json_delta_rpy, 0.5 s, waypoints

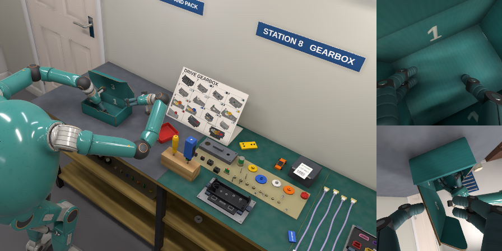R 572 -219 137, 6 90 -44, -96 18 23, 47, tips 0 -34 130, 12 30 131, -12 30 130. L 551 -46 22, 39 -16 -91, -48 -87 -5, 85, tips 0 51 145, 12 -50 147, -12 -51 146. Base. Camera -694 -1099 1273, 71 29 -64, 44 -89 9

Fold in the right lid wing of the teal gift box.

{"right": {"position": {"x": -32.2, "y": 41.6, "z": -5.8}, "rotation": {"roll": -1.1, "pitch": -3.8, "yaw": -6.3}, "grip": 0.34, "thumb": {"thumb_x": 0.0, "thumb_y": 4.7, "thumb_z": -1.0}, "index": {"index_x": 0.0, "index_y": 0.3, "index_z": 0.1}, "middle": {"middle_x": 0.0, "middle_y": -0.2, "middle_z": 0.0}}, "left": {"position": {"x": 0.5, "y": 2.2, "z": -16.0}, "rotation": {"roll": 0.0, "pitch": 0.9, "yaw": 0.0}, "grip": 0.65, "thumb": {"thumb_x": 0.0, "thumb_y": -0.2, "thumb_z": 0.4}, "index": {"index_x": 0.0, "index_y": -0.1, "index_z": 0.2}, "middle": {"middle_x": 0.0, "middle_y": 3.0, "middle_z": 2.1}}, "base": {"forward": -0.1, "left": 0.0, "turn_left": 0.0}}
